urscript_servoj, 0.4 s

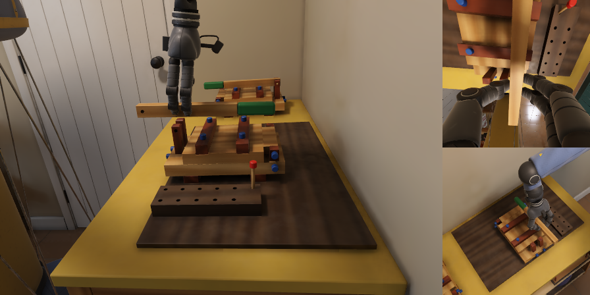R joints 91 48 -112 113 -72 1 -103, 617 -273 208, -16 3 -99, -24 -97 0, 18, tips 0 -21 176, 15 19 178, -15 19 178. Torso joints 921. Base. Camera 606 -980 394, 12 91 -40, 98 -17 -8
servoj([1.5802, 0.8387, -1.9524, 1.9707, -1.2624, 0.0140, -1.7946])
rq_move(225)
set_thumb([0.000, -0.021, 0.176])
set_index([0.015, 0.019, 0.178])
set_middle([-0.015, 0.019, 0.178])
set_torso([0.921])
set_base([0.000, 0.000, 0.0000])

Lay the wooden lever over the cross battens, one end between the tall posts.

servoj([1.5774, 0.7233, -1.9425, 1.8170, -1.2469, 0.0512, -1.8178])
rq_move(250)
set_thumb([0.000, 0.001, 0.166])
set_index([0.015, 0.002, 0.172])
set_middle([-0.015, 0.003, 0.172])
set_torso([0.919])
set_base([0.000, 0.000, -0.0001])
